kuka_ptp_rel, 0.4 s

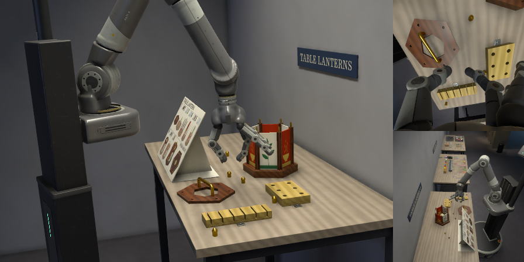R joints 41 25 5 127 -13 30 -5, 404 -250 143, 2 -2 -100, 83 -56 3, 30, tips 0 -28 176, 30 124 157, 0 25 178, -30 124 157. Torso joints 852. Base. Camera -483 -1592 614, 48 85 -23, 86 -50 -6

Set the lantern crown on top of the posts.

PTP_REL {A1 1.35, A2 -1.32, A3 3.18, A4 8.24, A5 -3.11, A6 -6.55, A7 -8.86}
GRIP(29.3)
